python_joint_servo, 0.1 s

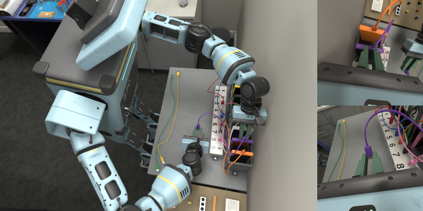R joints 71 53 -91 107 126 -30 -77, 385 -90 90, 0 87 -50, 100 0 0, 14. L joints 94 -5 -80 47 95 -68 -43, 568 -129 198, 0 -49 -87, -100 0 0, 11. Torso joints 492. Base. Camera 425 -454 1025, -23 44 -87, 97 20 -16
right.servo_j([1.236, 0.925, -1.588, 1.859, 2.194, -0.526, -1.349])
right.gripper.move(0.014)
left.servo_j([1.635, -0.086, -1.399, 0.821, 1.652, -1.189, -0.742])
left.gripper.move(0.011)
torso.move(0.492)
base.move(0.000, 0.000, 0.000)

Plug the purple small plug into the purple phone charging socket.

right.servo_j([1.236, 0.925, -1.588, 1.858, 2.194, -0.527, -1.349])
right.gripper.move(0.000)
left.servo_j([1.625, -0.087, -1.400, 0.818, 1.647, -1.183, -0.747])
left.gripper.move(0.000)
